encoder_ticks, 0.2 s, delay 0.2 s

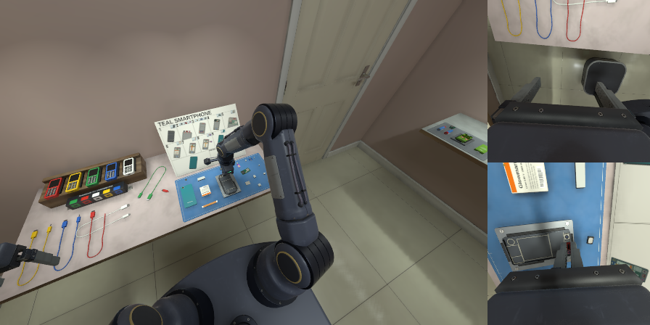R joints -8 52 -6 90 -21 31 -70, 559 -145 33, 17 8 -98, 98 0 17, 7. L joints 31 4 -5 101 -17 63 -30, 324 470 225, 0 0 -100, 0 -100 0, 110. Torso joints 528. Base. Head -24 50. Camera 43 -30 736, 59 -26 -77, -40 -92 0
1960,2641,1974,3068,1806,2400,1247,7,2405,2096,1988,3201,1849,2769,1704,110,528,0,0,2048,1778,2615

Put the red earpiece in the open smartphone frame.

1961,2645,1968,3085,1796,2359,1249,4,2405,2096,1988,3201,1849,2769,1704,110,528,0,0,2048,1778,2615
